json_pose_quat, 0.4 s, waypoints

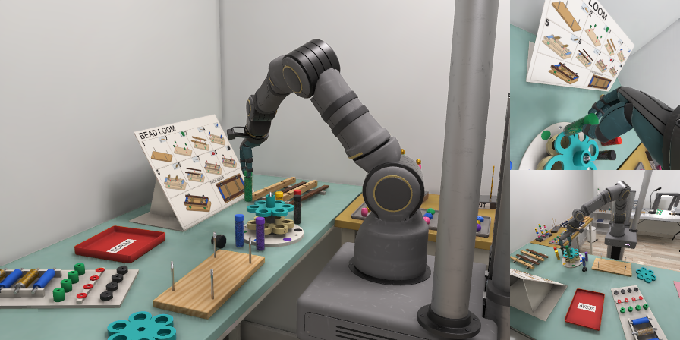R 503 -288 178, 1 0 -100, 64 -77 1, 17, tips 12 25 104, 17 54 105, 3 55 105. Base. Camera -102 894 501, 43 -87 -23, -90 -44 -1
{"arm": {"position": [0.503, -0.288, 0.178], "rotation": [0.002, 0.940, 0.342, 0.003], "gripper": 0.017, "thumb": [0.012, 0.025, 0.104], "index": [0.017, 0.054, 0.105], "middle": [0.003, 0.055, 0.105]}, "base": [0.000, 0.000, 0.000]}

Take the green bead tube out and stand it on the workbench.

{"arm": {"position": [0.564, -0.294, 0.124], "rotation": [-0.003, 0.955, 0.295, 0.003], "gripper": 0.003, "thumb": [0.013, 0.037, 0.101], "index": [0.017, 0.046, 0.102], "middle": [0.004, 0.052, 0.104]}}
